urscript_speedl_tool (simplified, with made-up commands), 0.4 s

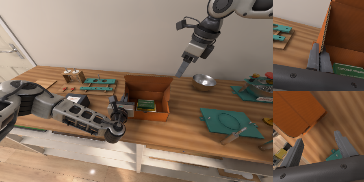R 187 202 354, -12 98 18, 59 -8 80, 66. L -56 361 363, 9 14 99, 100 0 -9, 2. Base. Head 0 42. Camera 484, 0 67 74, 100 0 0

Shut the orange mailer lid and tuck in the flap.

right: speedl(in_tool([0.176, -0.022, 0.022, 0.29, -0.37, -0.97]), a=5)
right: rq_move(88)
left: speedl(in_tool([0.000, 0.000, 0.000, 0.00, 0.00, 0.00]), a=5)
left: rq_move(254)
set_base([0.000, 0.000, 0.000])
set_head([0.00, 0.00])
